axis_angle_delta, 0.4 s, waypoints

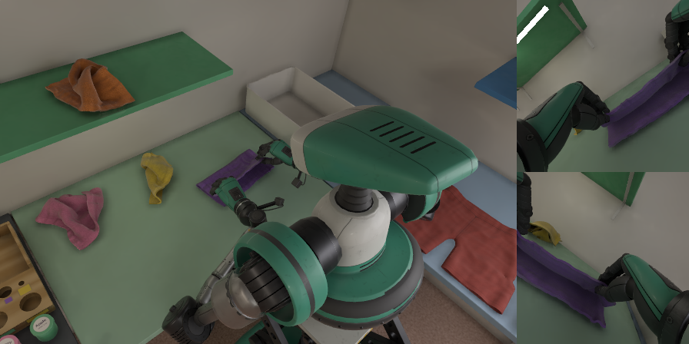R 522 -195 55, 66 22 -72, 69 22 69, 0, tips 16 39 125, 21 53 126, 4 52 126, -13 47 121, -27 49 110. L 488 -1 54, 69 -6 -72, -72 4 -69, 0, tips 13 -38 125, 20 -52 126, 3 -50 127, -13 -47 121, -28 -49 109. Base. Camera -160 515 1015, 48 -50 -72, -65 -76 9

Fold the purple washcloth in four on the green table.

right position: -1.1 -0.2 -2.5; rotation: 0.07 -0.73 0.67 1.3; thumb: 0.0 2.2 -0.9; index: -0.1 -1.3 -0.5; middle: 0.1 -0.7 -0.3; ring: 0.0 0.0 0.0; little: 0.0 0.1 0.0
left position: -1.5 -0.2 -2.5; rotation: 0.05 -0.25 0.97 1.2; thumb: 0.3 -2.2 -0.8; index: 0.0 1.1 -0.4; middle: 0.1 0.8 -0.4; little: 0.0 -0.1 0.0
base: 0.0 0.0 0.0
